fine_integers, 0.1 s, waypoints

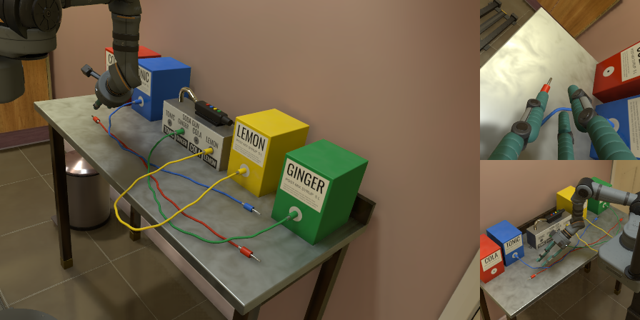R 474 254 96, 17 80 -58, 11 57 81, 34. Camera -81 -893 605, 65 59 -47, 72 -68 15
47366,25419,9611,2666,26926,13872,3415

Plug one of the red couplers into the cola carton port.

46713,25765,7207,971,27029,15110,3346
